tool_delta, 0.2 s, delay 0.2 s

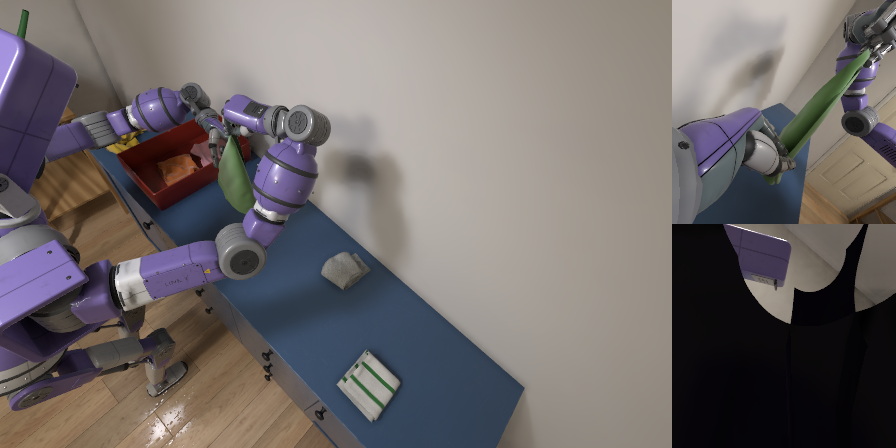R -151 551 577, -39 85 35, -82 -50 28, 0, tips 9 44 123, 18 49 125, 7 45 63, -10 43 56. L -211 742 644, -4 37 -93, -100 1 5, 0, tips 18 -40 125, 16 -53 126, 6 -44 68, -10 -41 61. Base. Camera 1000, 14 83 53, 99 -16 0

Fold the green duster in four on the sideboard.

R503495501505497510500t508521491i503480490m500500500r500500500 L513494500502497499500t499478491i504524490m500499498r500499498 B500500500
